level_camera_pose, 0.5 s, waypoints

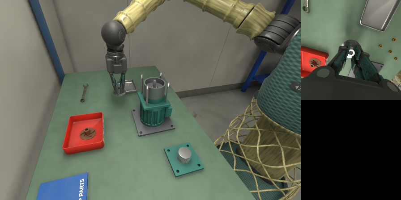R -129 370 566, -1 100 0, 96 1 29, 15. Camera 1234, 3 61 79, 100 -5 0
R468593392499600500596501529015

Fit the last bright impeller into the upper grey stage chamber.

R479555385500600500596500529000
